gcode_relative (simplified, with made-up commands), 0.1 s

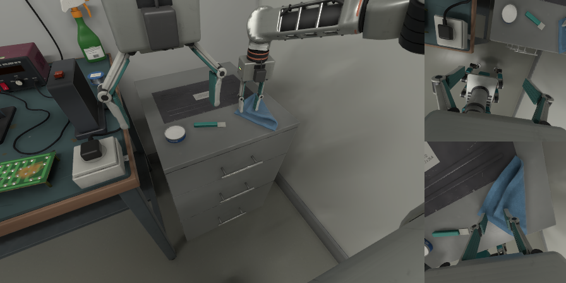R 707 -375 798, 0 0 -100, -20 -98 0, 45. L 491 -65 1017, 0 0 -100, 0 -100 0, 144. Camera 224 -30 1225, 63 -26 -73, -38 -93 0

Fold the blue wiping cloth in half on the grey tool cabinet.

T1 G91 G1 X-0.3 Y-2.3 Z-0.3 A0.0 B0.0 C0.0 S34.7
